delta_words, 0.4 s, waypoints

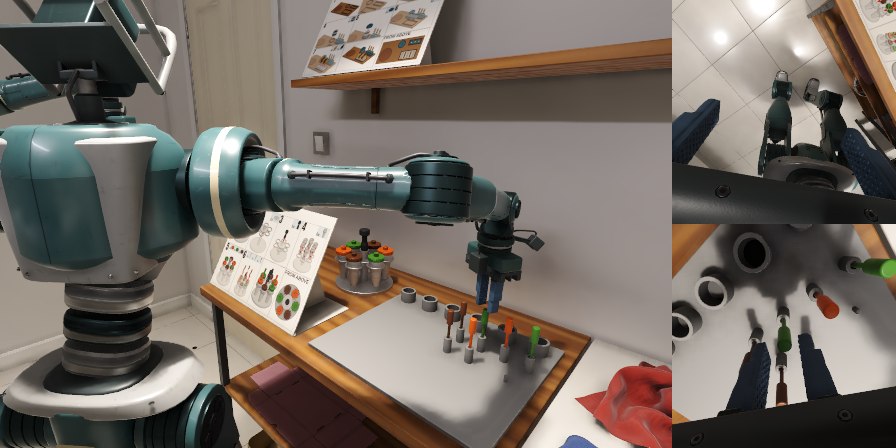R 314 384 717, -1 100 1, 29 1 -96, 27. L -528 122 908, 0 100 0, 100 0 -8, 110. Base. Camera 511, 0 28 96, 100 1 0

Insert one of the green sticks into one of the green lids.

R down 26 tipaway 0 L right 0
